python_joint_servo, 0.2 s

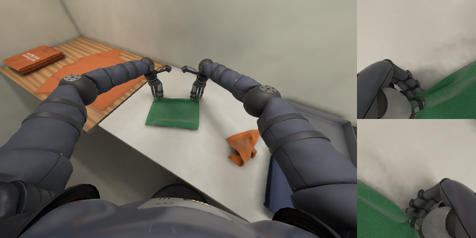R joints 80 2 -93 33 88 -68 32, 669 -33 29, -46 10 -88, 89 5 -46, 0, tips 16 47 122, 27 58 126, 5 62 126, -12 53 121, -28 55 109. L joints 82 24 -97 52 90 -66 35, 658 174 29, -45 -15 -88, -89 -4 46, 2, tips 17 -44 122, 21 -62 125, 4 -60 124, -12 -56 122, -28 -59 109. Torso joints 663. Base. Head 6 54. Camera 123 7 564, 58 6 -81, 10 -100 0
right.servo_j([1.395, 0.029, -1.629, 0.572, 1.532, -1.188, 0.564])
right.gripper.move(0.000)
right.move_thumb(0.016, 0.047, 0.122)
right.move_index(0.027, 0.058, 0.126)
right.move_middle(0.005, 0.062, 0.126)
right.move_ring(-0.012, 0.053, 0.121)
right.move_little(-0.028, 0.055, 0.109)
left.servo_j([1.426, 0.417, -1.693, 0.909, 1.576, -1.147, 0.618])
left.gripper.move(0.002)
left.move_thumb(0.017, -0.044, 0.122)
left.move_index(0.021, -0.062, 0.125)
left.move_middle(0.004, -0.060, 0.124)
left.move_ring(-0.012, -0.056, 0.122)
left.move_little(-0.028, -0.059, 0.109)
torso.move(0.663)
base.move(0.000, 0.000, 0.000)
head.move(0.099, 0.948)

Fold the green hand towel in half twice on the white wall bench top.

right.servo_j([1.450, 0.135, -1.682, 0.812, 1.520, -1.160, 0.709])
right.move_thumb(0.020, 0.073, 0.107)
right.move_index(0.020, 0.039, 0.117)
right.move_middle(0.004, 0.051, 0.121)
left.servo_j([1.491, 0.487, -1.750, 1.066, 1.564, -1.114, 0.714])
left.gripper.move(0.001)
left.move_thumb(0.020, -0.070, 0.108)
left.move_index(0.020, -0.042, 0.117)
left.move_middle(0.005, -0.053, 0.121)
